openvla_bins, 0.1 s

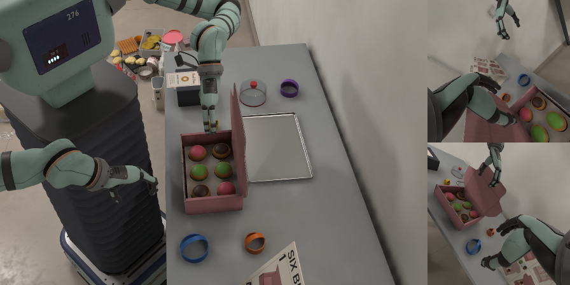R -173 112 959, 10 64 76, 94 -31 13, 60, tips 13 3 104, 18 76 106, 3 76 105. L -14 -54 1115, 2 73 68, -8 -68 73, 60, tips 13 -3 105, 17 -75 105, 3 -75 105. Base. Camera 1880, -2 -66 -75

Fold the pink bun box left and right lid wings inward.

128 128 128 128 128 128 189 128 128 128 128 128 128 128 128 128 128 128 128 128 128 128 190 128 128 128 128 128 128 128 128 128 129 119 135
